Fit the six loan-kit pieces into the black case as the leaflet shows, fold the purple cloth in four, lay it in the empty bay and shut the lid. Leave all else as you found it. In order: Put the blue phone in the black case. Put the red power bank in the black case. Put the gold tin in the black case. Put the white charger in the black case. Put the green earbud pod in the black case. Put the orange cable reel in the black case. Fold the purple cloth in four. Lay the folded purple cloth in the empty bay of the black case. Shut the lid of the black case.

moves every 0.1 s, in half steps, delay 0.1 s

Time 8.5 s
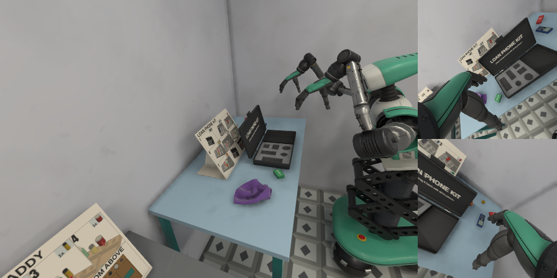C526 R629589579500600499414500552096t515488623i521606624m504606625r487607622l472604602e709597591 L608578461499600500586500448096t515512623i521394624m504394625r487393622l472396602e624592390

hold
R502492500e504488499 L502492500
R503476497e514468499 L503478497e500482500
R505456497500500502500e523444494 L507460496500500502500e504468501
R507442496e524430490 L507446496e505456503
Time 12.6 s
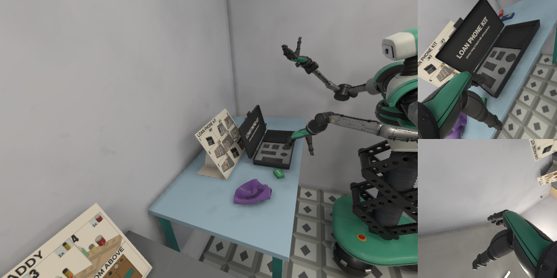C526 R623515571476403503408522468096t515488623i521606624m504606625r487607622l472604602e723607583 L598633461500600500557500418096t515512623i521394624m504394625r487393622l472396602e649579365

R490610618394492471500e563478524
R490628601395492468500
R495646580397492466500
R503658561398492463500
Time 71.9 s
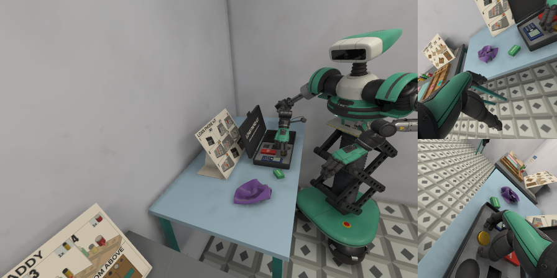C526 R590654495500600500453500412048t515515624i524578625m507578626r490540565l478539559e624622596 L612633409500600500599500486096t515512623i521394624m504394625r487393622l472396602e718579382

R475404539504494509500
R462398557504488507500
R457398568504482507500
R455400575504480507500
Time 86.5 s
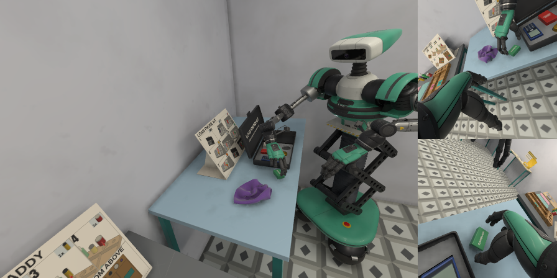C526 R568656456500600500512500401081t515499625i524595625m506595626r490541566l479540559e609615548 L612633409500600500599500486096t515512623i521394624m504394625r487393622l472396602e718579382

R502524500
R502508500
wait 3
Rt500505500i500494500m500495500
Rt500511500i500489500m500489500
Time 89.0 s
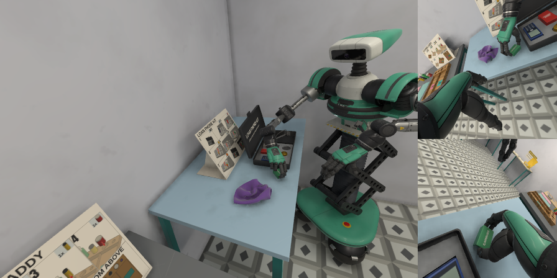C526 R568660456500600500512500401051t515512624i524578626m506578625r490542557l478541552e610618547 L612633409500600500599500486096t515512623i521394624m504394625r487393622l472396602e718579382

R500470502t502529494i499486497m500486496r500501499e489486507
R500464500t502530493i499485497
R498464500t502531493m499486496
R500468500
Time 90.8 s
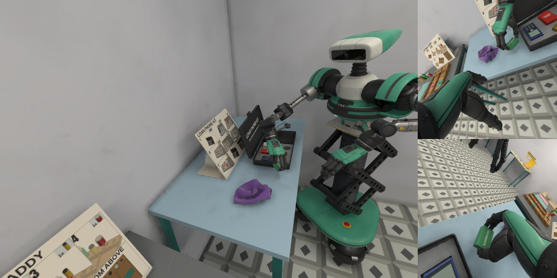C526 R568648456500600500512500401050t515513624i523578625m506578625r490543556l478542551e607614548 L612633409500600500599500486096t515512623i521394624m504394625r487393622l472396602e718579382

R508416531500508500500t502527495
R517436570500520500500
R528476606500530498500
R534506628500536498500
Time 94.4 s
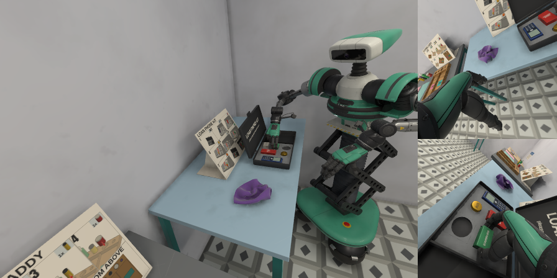C526 R584656519499600501452500413051t514512624i524578625m506578625r490543556l478542551e635612614 L613633409500600500599500486096t515512623i521394624m504394625r487393622l472396602e718579382

Rt500499500i500502500m500502500
Rt500499500i500503500m500503500
Rt500499500i500504500m500504500
Rt500494500i500511500m500510500r500500503l500498503
Rt500495500i500512500m500511500r500499504l500499503
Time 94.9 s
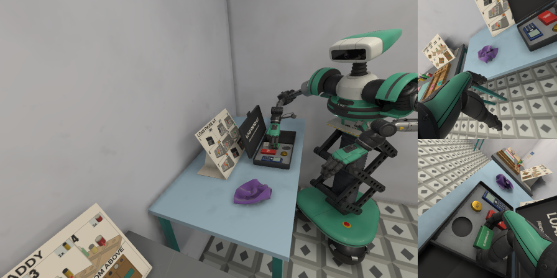C526 R584656519499600501452500412056t515509624i524579625m506581625r490543556l478542551e635612614 L613633409500600500599500486096t515512623i521394624m504394625r487393622l472396602e718579382

Rt500497500i500511500m500510500r500498507l501498506
Ri500506499l501500504
R500492500i500499500r500500504l500500503
R500476500i500496500r500500502l500500502
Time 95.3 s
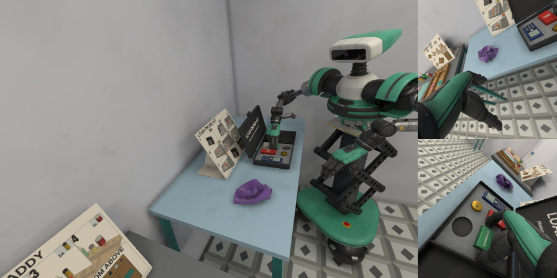C526 R584656519499600501452500412072t515505624i524592625m506590625r490541563l479540556e635612614 L613633409500600500599500486096t515512623i521394624m504394625r487393622l472396602e718579382

R498450500m500499500r500500502
R499422502m500496500
R497396505r500500501l500500501
R496382507
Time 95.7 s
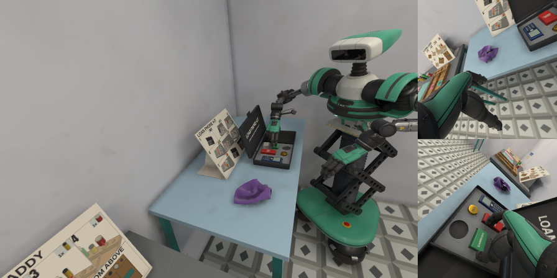C526 R584647519499600501452500413070t515505624i524589625m506591625r490541565l478540558e633609615 L612633409500600500599500486096t515512623i521394624m504394625r487393622l472396602e718579382

R494374510
R495374514l501499501
R494374516
R490374517
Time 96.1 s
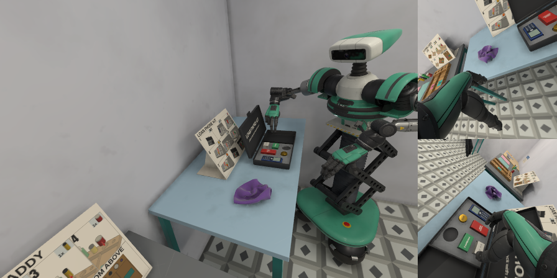C526 R584622521499600501452500413069t515505624i524588625m506589625r490541566l478540559e628604614 L612633409500600500599500486096t515512623i521394624m504394625r487393622l472396602e718579382

R487376524
R485378532
R479388548
R470402569
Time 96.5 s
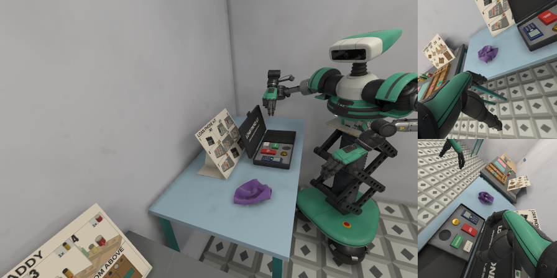C526 R581597526499600501452500412069t515505624i524588625m506589625r490541566l479539560e620598609 L612633409500600500599500486096t515512623i521394624m504394625r487393622l472396602e718579382

R460430590
R456458606
R452482613
R451494617
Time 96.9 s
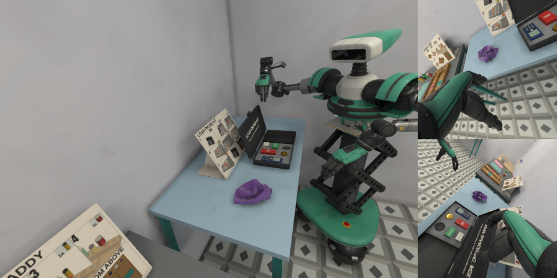C526 R574582542499600500452500412069t515505624i524588625m506589625r490541566l479539560e621592612 L612633409500600500599500486096t515512623i521394624m504394625r487393622l472396602e718579382

R451500617501498498500
R451500617e521484519
R449504618
R451508617
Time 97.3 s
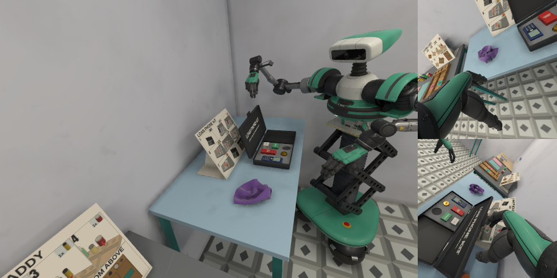C526 R564581566500600500453500412069t515505624i524588625m506589625r490541566l479539560e627589617 L613633409500600500599500486096t515512623i521394624m504394625r487393622l472396602e718579382

R453526610
R458552599
R466584580
R477606557
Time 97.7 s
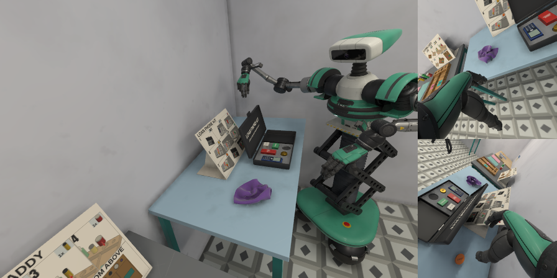C526 R555586589500600500453500412069t515505624i524588625m506589625r490541566l479539560e628588619 L612633409500600500599500486096t515512623i521394624m504394625r487393622l472396602e718579382

R486620536500498500500
R493624522e546500526
R496626516
R495626514
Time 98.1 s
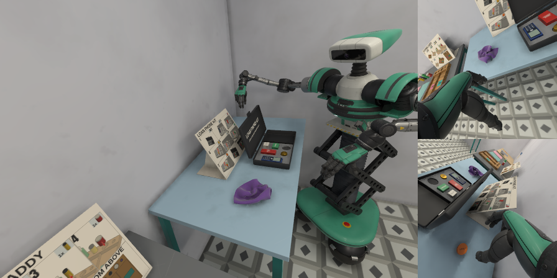C526 R551609598501600499454500411069t515505624i524588625m506589625r490541566l479539560e636590623 L612633409500600500599500486096t515512623i521394624m504394625r487393622l472396602e718579382

R497622511
R497612511
R497592511
R498566507
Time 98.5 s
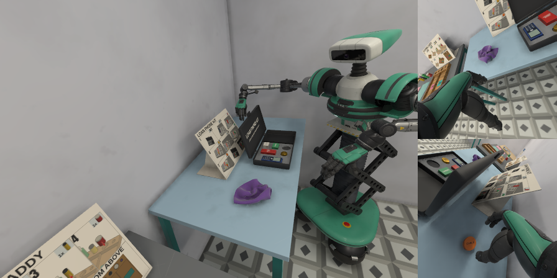C526 R550634600500600500454500411069t515505624i524588625m506589625r490541566l479539560e640593625 L612633409500600500599500486096t515512623i521394624m504394625r487393622l472396602e718579382

R499538504
hold
R500502500
hold
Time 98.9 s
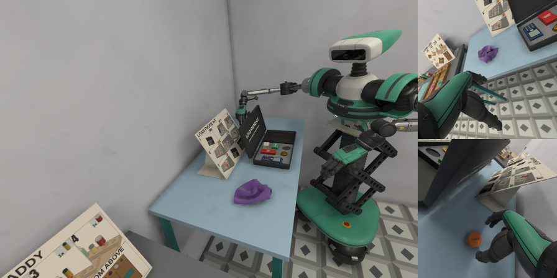C526 R549643601500600500453500411069t515505624i524588625m506589625r490541566l479539560e640596624 L612633409500600500599500486096t515512623i521394624m504394625r487393622l472396602e718579382

hold
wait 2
R501514498t500498500i500503500m500503500
R501532496
R501554494m500502500
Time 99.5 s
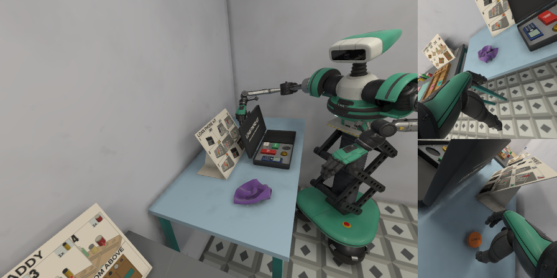C526 R549645601500600500454500411071t515504625i524590625m506590625r490541566l479539560e640597624 L613633409500600500599500486096t515512623i521394624m504394625r487393622l472396602e718579382

R501566494
R501560496
R501544498
R500522500
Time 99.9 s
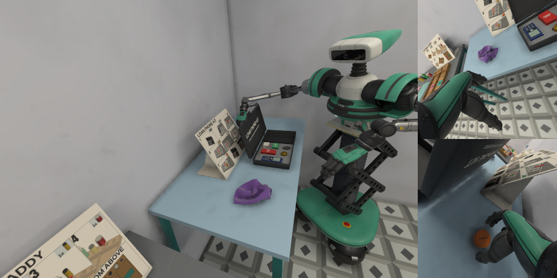C526 R549657600500600500453500411073t514503625i524591625m506591625r490541566l479539560e640602622 L612633409500600500599500486096t515512623i521394624m504394625r487393622l472396602e718579382

R500508500
hold
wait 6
Rt501505500i500494500m500494500
Rt501511500i500488500m500489500
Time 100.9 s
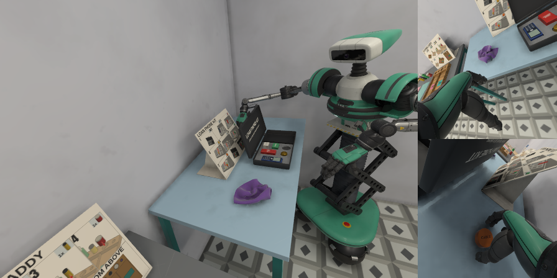C526 R549659600500600500453500411073t515503625i524591625m506591625r490541566l479539560e640604622 L612633409500600500599500486096t515512623i521394624m504394625r487393622l472396602e718579382

Rt500511500i500488500m500488500
R500498500t500511500i500488500m500488500
Rt500510500i500495500m500490500
Ri500495500m500495500
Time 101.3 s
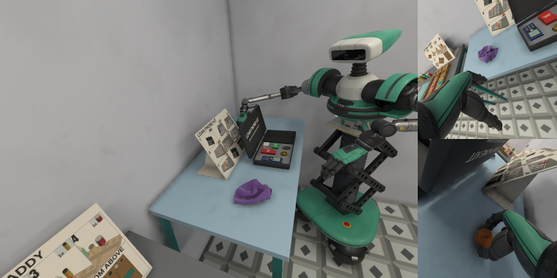C526 R549659600500600500453500411045t515516625i524576625m506576625r490541566l479539560e640604622 L612633409500600500599500486096t515512623i521394624m504394625r487393622l472396602e718579382

Rt500499500i500499500m500499500
Rt501514497i499492499m500492497r500500499l500500498
Rt502529492i498486497m499485495r500500497l500500497
Rt503537487i498482495m499482493
Rt502531491i499485497m499484495r500500497l501501497
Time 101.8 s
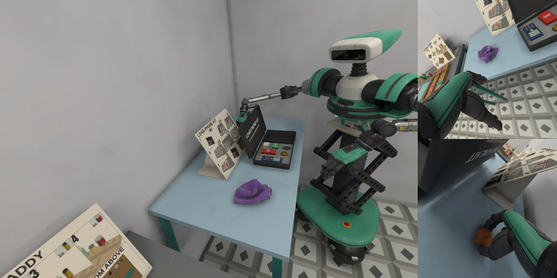C526 R549659600500600500453500411039t516519624i523573625m506574625r490541564l479539558e640604622 L612633409500600500599500486096t515512623i521394624m504394625r487393622l472396602e718579382

Rt501524494i499486497m500485496r500500497
Rt500519496i499489498m500487497l501501498
Rt500517496i499491498m500489497r500500497l500500498
Rt500514497i499493499m500491498l500500498
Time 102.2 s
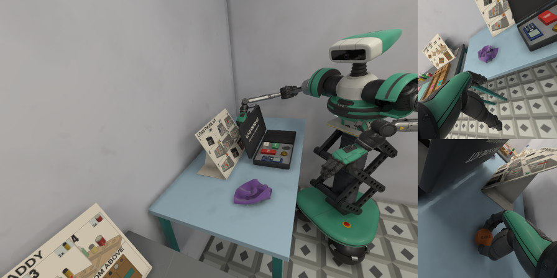C526 R549659600500600500453500411039t515519624i524572625m506574625r490541561l479540555e640604622 L612633409500600500599500486096t515512623i521394624m504394625r487393622l472396602e718579382

Rt500512498i499494499m500492498r500501497l500500498
R500498502t500511498l500501498
R500494502t500513498r499501498
R500486500r499501498l500501499
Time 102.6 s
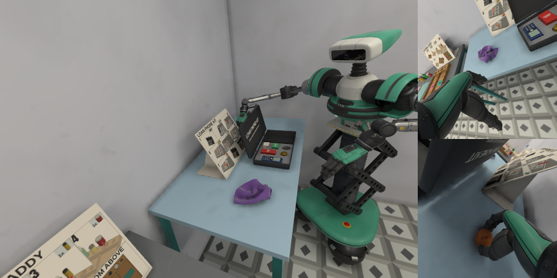C526 R549659600500600500453500411040t515518624i524572625m506574625r491541558l479540552e640604622 L612633409500600500599500486096t515512623i521394624m504394625r487393622l472396602e718579382

R500478500t500515498l500501499e499484506
R500470500r500501499
R500462502t501515497
R500462500r500501500
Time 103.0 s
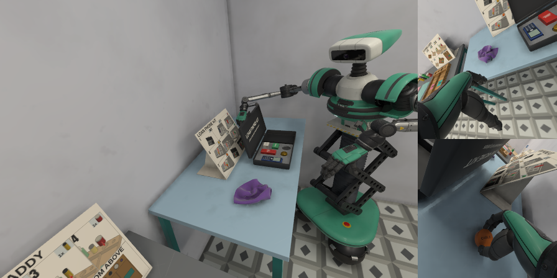C526 R549655600500600500454500411040t515518625i524572625m506574625r490542556l478542551e640601623 L612633409500600500599500486096t515512623i521394624m504394625r487393622l472396602e718579382

R500468500
R500480500
R500490500
hold
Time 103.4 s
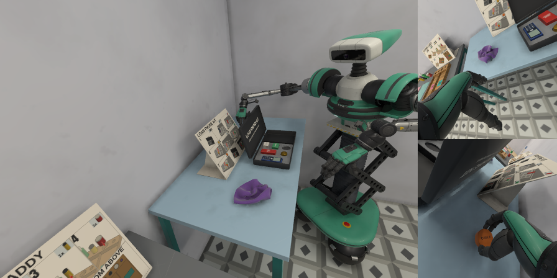C526 R549649600500600500454500411040t515518624i524572625m506574625r490543556l478542551e640598624 L612633409500600500599500486096t515512623i521394624m504394625r487393622l472396602e718579382

hold
hold
R500482500
R500460500
R500426500
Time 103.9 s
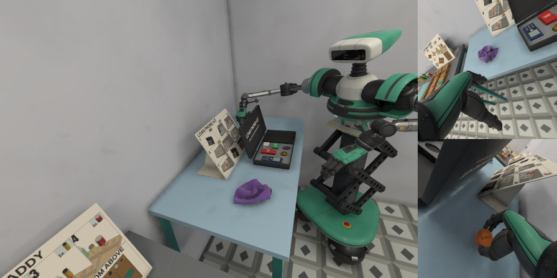C526 R549648600500600500454500411040t515518624i524572625m506574625r490543556l478542551e640598624 L612633409500600500599500486096t515512623i521394624m504394625r487393622l472396602e718579382

R501400496
R504380493
R507372488
R506368484
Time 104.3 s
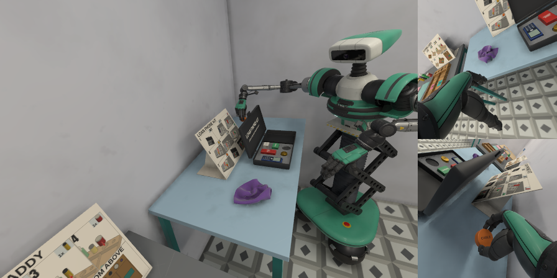C526 R550629599500600500454500411040t515518624i524572625m506574625r490543556l478542551e640592625 L612633409500600500599500486096t515512623i521394624m504394625r487393622l472396602e718579382

R507368480t501516497i499492498m500490497
R514370472t501518496i499491498m500489497
R520374462t501521496
R530388445t501522495i499490498m500488496
